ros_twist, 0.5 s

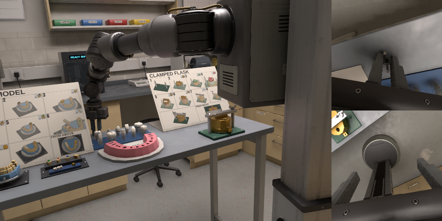R 296 -153 341, 0 0 -100, 0 -100 0, 110. L 569 603 16, 1 5 -100, -21 -98 -5, 15. Base. Camera -581 442 380, 96 -14 -24, -16 -98 -6

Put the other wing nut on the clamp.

right_twist: {linear: {x: 0.000, y: 0.000, z: 0.000}, angular: {x: 0.00, y: 0.00, z: 0.00}}
right_gripper: {position: 0.110}
left_twist: {linear: {x: -0.019, y: -0.059, z: 0.121}, angular: {x: -0.02, y: 0.00, z: -0.09}}
left_gripper: {position: 0.000}
cmd_vel: {linear: {x: 0.000, y: 0.000}, angular: {z: 0.000}}
